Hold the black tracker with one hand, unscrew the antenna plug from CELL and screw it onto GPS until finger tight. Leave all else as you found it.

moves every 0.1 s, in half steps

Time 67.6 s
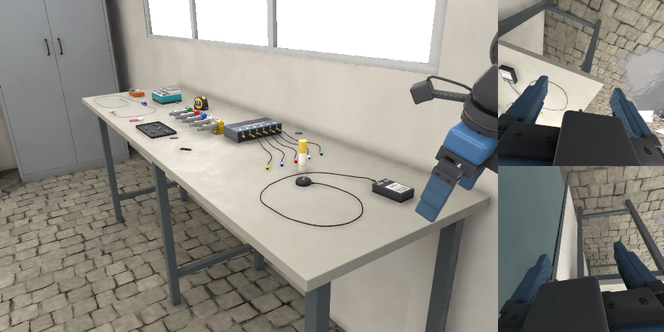C522 R677596377484592536416506447094e712536281 L567569382489593534423514438094e597538289

hold
B500501499
B501504498
B502508496
B502512495
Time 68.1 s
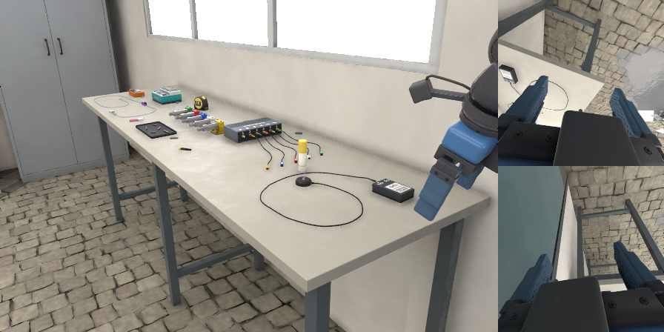C522 R677596377484592536415506447094e710536280 L566569382489593535422514439094e596538290

B503515493
B504519490
B505523488
B505527487
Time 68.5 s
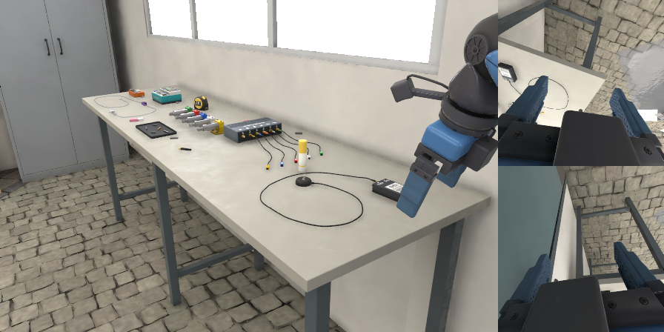C522 R672596377485592536414506449094e702536279 L561569385490593535421514440094e588538292

B506530485
B507534483
B508537482
B509540480
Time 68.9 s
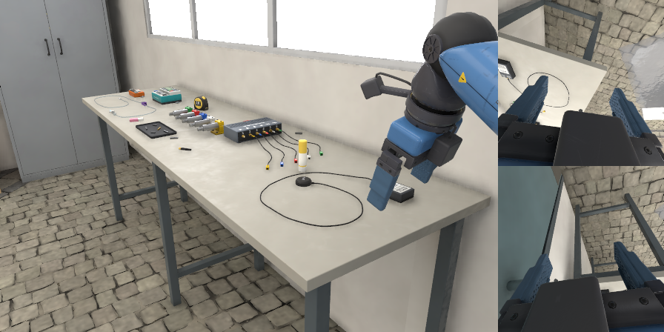C522 R661596377487592537411506454094e688536278 L551569391492593535418514445094e574538296

B510543478
B510546477
B510549476
B511552474
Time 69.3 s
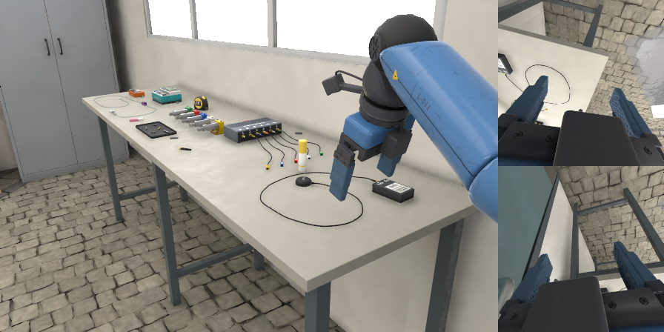C522 R648596378490592538408506460094e667536277 L539569400494593536414514451094e555538304

B512554473
B513556472
B513559471
B514560470
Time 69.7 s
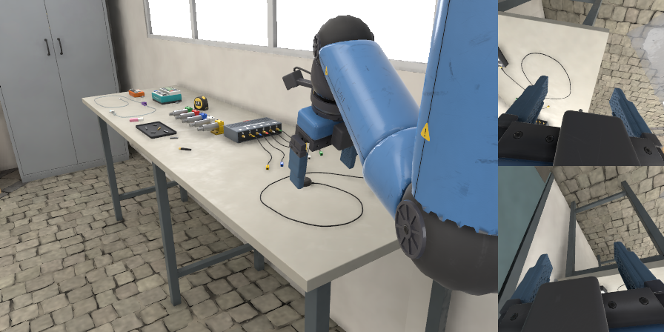C522 R632596380493592539405506468094e642536279 L525569412497593536410514458094e533538315

B514562469
B514564468
B514565468
B515566467
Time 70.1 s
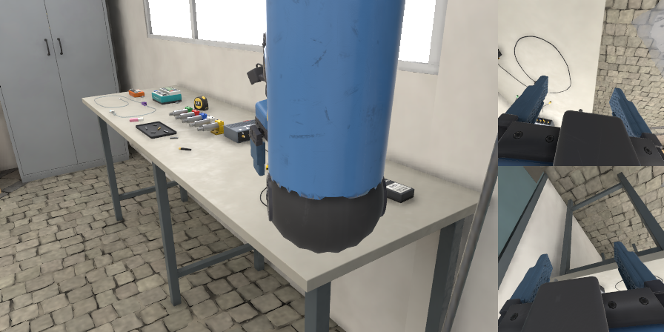C522 R614596385497592539403506478094e615536283 L511569426501593536407514467094e509538329

B516567467
B516568466
B516568466
B515568466
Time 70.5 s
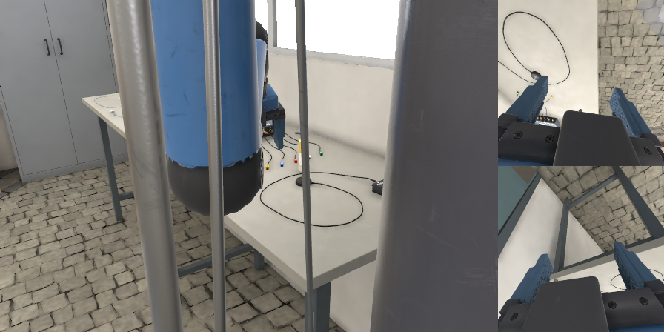C522 R597596391501592539401506487094e585536290 L499569441504593536404514476094e485538347

B515568466
B516568465
B516568466
B515567467
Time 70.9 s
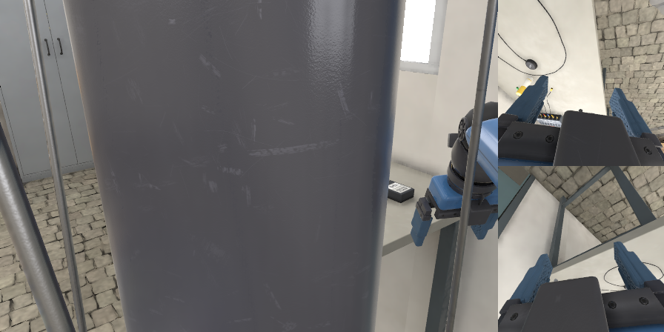C522 R577596401505592539400507499094e557536300 L485569462509593535402514487094e463538368

B515566467
B515566467
B514565468
B514562469
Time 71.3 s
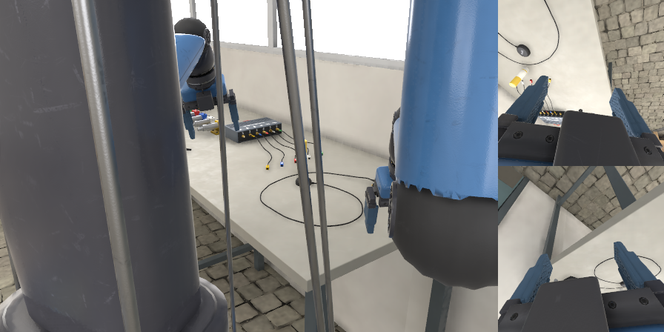C522 R561596411509592538401506509094e530536313 L475569482512593534401514497094e444538389

B514561469
B513559470
B513557471
B513555473
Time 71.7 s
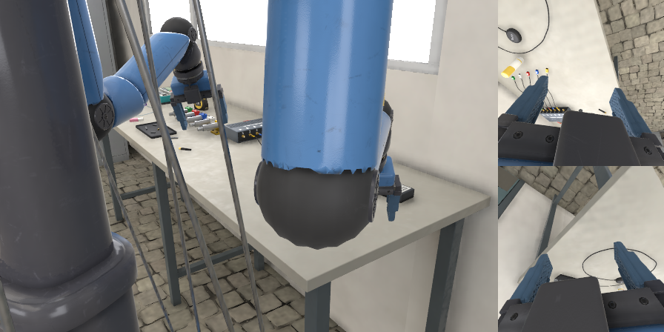C522 R547596422513592537402507518094e508536327 L469569500515593533401514506094e429538411

B512553474
B510550475
B510547476
B509545479
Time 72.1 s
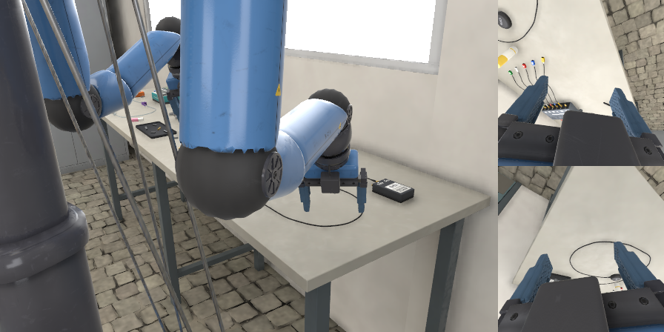C522 R537596430515592536403507524094e490536340 L465569514517593532402514513094e418538430

B509541480
B508538481
B508535482
B507532484
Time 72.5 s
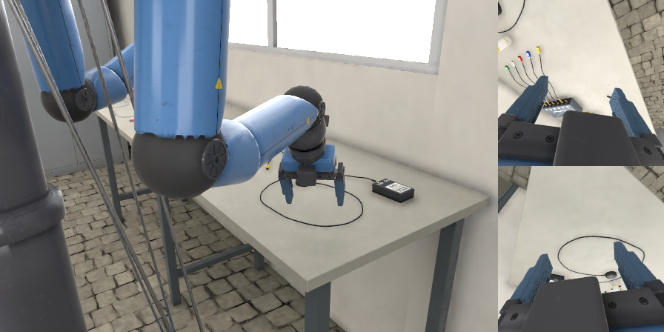C522 R529596440517592535405506531094e477536351 L462569528519593530403514520094e410538445

B506528486
B505524488
B504520490
B503516492
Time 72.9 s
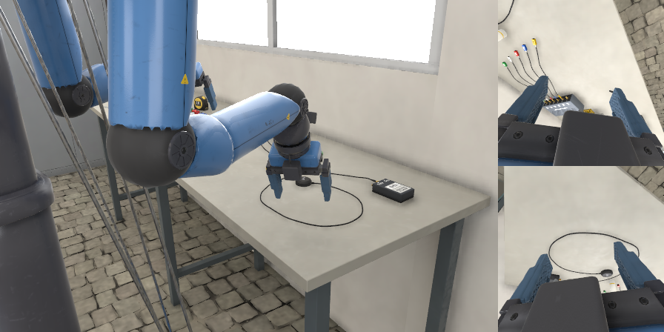C522 R524596446519592534406507534094e468536359 L460569537521593530404514524094e405538455

B502513493
B502509495
B501506497
B501503499
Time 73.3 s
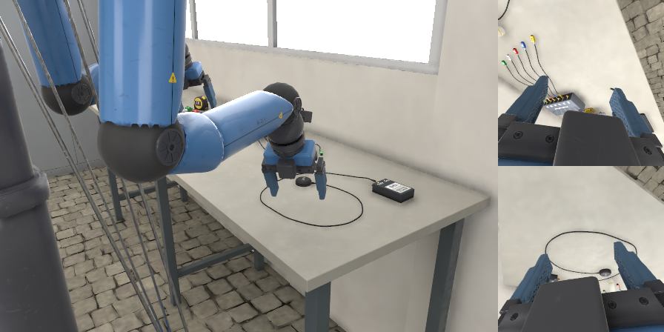C522 R522596448519592534407507536094e465536362 L460569539521593529404514525094e404538459

B505506496
B511512491
B518521485
B524528480
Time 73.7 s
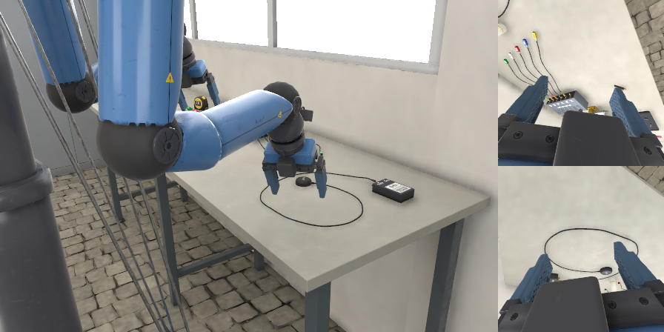C522 R523596451520592534408506538094e464536367 L463568544522593529405513528094e405538466

B529534475
B533539472
B536542469
B538543467
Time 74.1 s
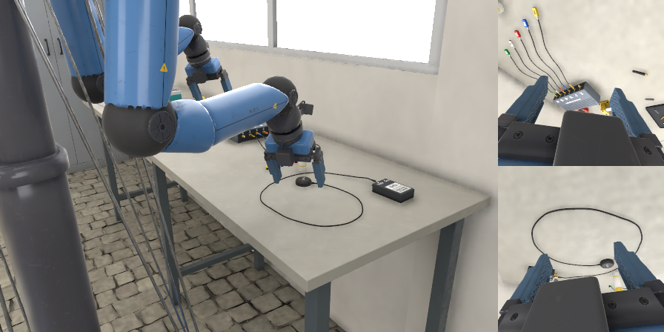C522 R525596465523592531411507546094e459536386 L473569563524593527408514535094e409538490

B538543467
B537542469
B535540471
B531536473
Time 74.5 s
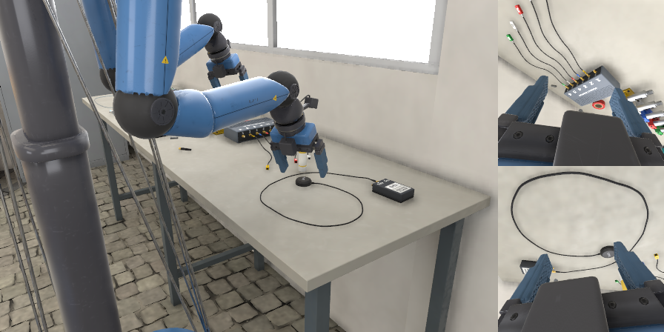C522 R530596480526592529416506554094e456536408 L488569583527593524411514544094e416538516

B526530477
B520524483
B513516488
B506508494
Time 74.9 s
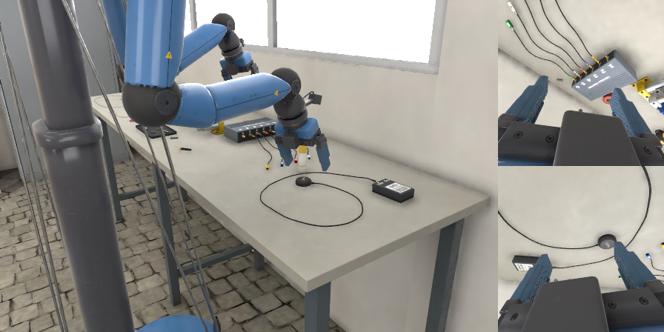C522 R533596489527592527419507559094e455536420 L496569593528593523414514549094e421538530

hold
hold
hold
hold
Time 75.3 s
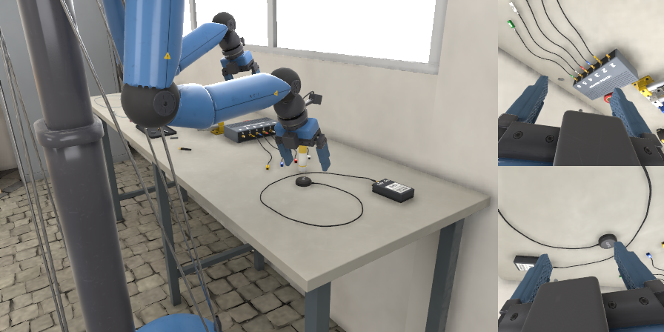C522 R533596488528592528420506559094e455536420 L497569593528593523414514549094e422538531

hold
hold
hold
hold
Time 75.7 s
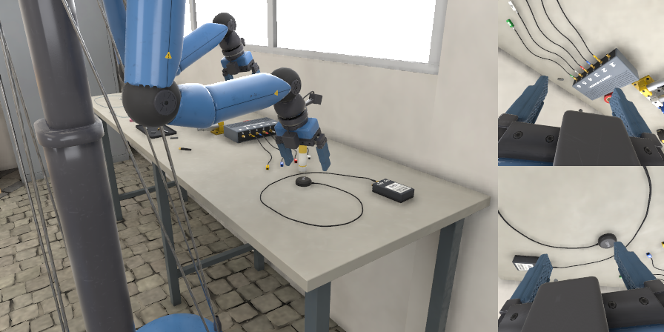C522 R533596489527592527420506559094e455536421 L497569594528593523414514549094e422538531

R499498497500500500480 L498498496500498500460
R507496500496494499500 L501496491494494498460
R518492502490488500500 L505494486483488496460
R535486505482478502500 L510492475470474491500
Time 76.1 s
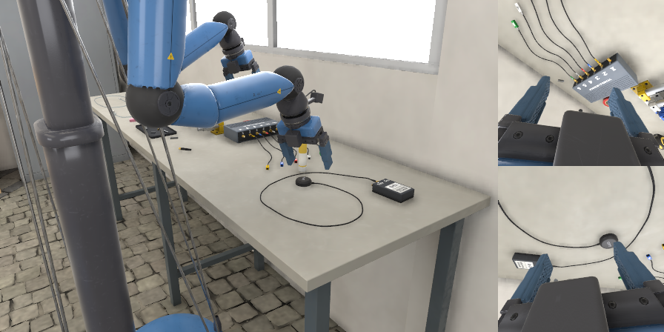C522 R535595489526593525417508555086e458537423 L497568592528594519412518544081e422538532

R552482506476468503500 L515490464458464491462
R560480507472462503500 L519486457452460489500
R563478507470460501500 L522484454449458490500
R564476505470460501500 L520482453447456488500
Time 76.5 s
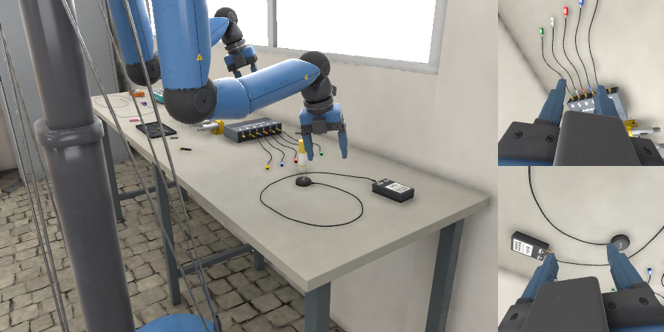C522 R546592490520597514406515532074e472539435 L501566584533594498406533513043e426538535

R564474505469462503500 L519480455449456487500
R564474505469462503500 L519480457449456487500
R563474507470460501500 L522480457447456488500
R563476507470460501500 L524480458447456488500
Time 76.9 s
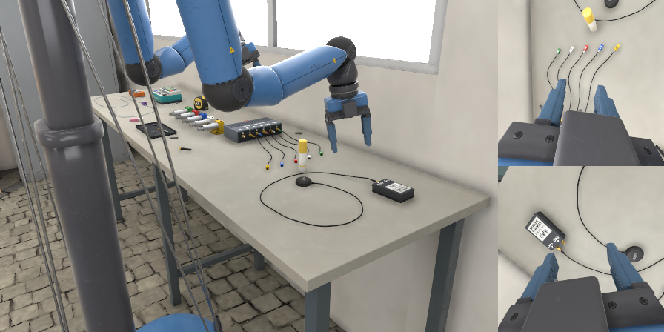C522 R562586492516599495401516495074e489536447 L506562573547584473415536462043e425538535

R566474506470460501500 L523480460449456487500
R566474506470462501500 L523478460449456487500
R566474506470462501500 L523476460449458487500
R564474505470462501500 L520478463450458488500
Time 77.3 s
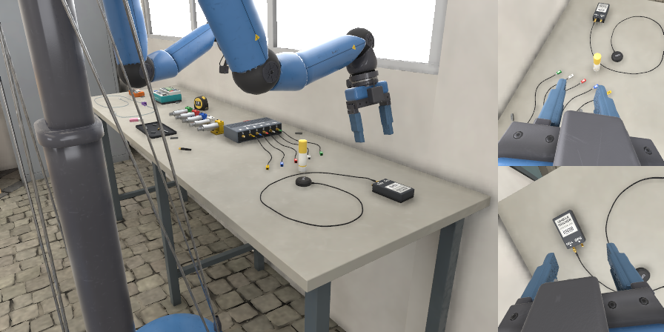C522 R577581493518596477408509463074e502530458 L512557565565566462437520425043e420538530

R560474504473464501500 L520480467455460488500
R543480505480474501500 L514484476465470491500
R527486504487484501500 L507488486477482494500
R512492501494492498500 L503494492
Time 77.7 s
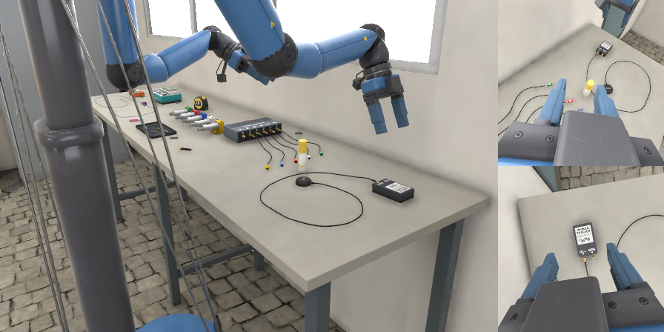C522 R587577494523591466417500444074e511524465 L516554560578551463457500410043e415538525

L498498496498498499500
R498500499500500500500 L497500498
hold
hold
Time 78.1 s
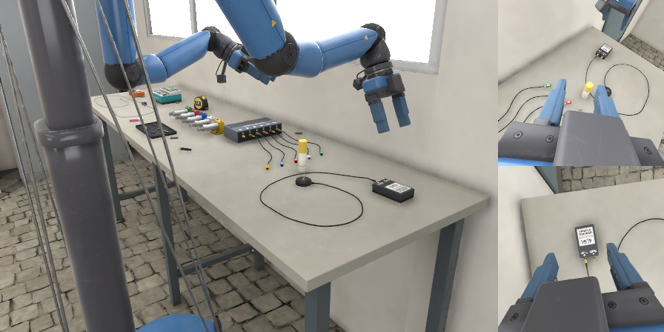C522 R588576494524591466418500443074e511524465 L516553559578550463458500409043e414538524

hold
hold
hold
R496498499
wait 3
R498504499 L498502499
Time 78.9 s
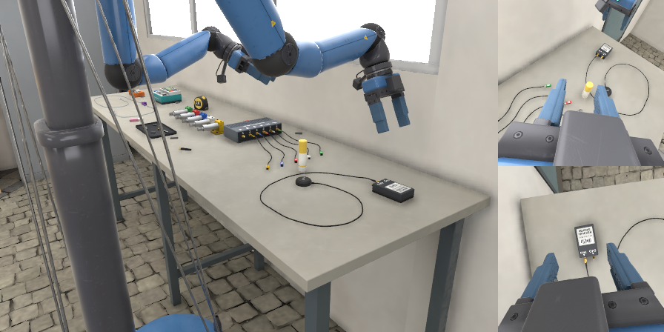C522 R588576494524591466418500443074e511524465 L516554559578550463458500409043e414538524

R498514499e500516500 L498514499e502516501
R498528499e500534500 L498530499e502532501
R498542499e500542500 L498542499e502542501
R498552499e500542500 L500550500e500542500
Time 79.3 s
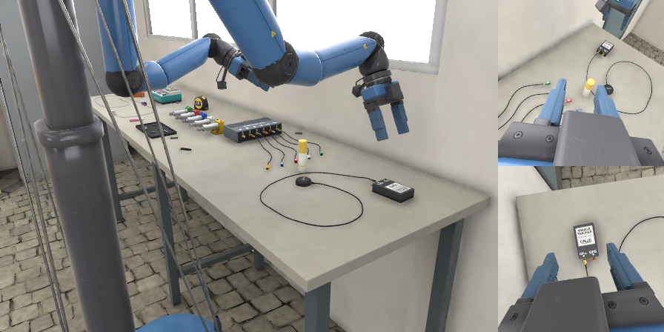C522 R588581494524591466418500443074e511530465 L515559559578550463458500409043e414544524

R498550499e500542500 L498550499e500542500
R498544499e500542500 L498544499e500542500
R498538499e500542500 L498540499e502542501
R498540499e500542500 L498540499e502542501
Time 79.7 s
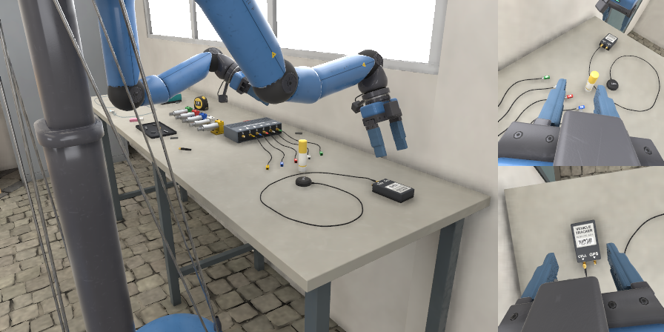C522 R588593494524591466418500443074e510539465 L516571559578550463458500409043e414554524

R498540499e500542500 L498540499e502542501
R498536499e500542500 L498536499e502542501
R498524499e500540500 L498526499e503540502
R498510499
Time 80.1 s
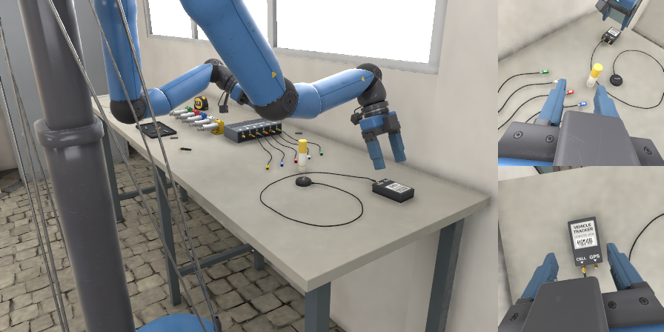C522 R588601494523591466418500443074e510548465 L516578559578550463458500409043e414563524

hold
hold
hold
hold
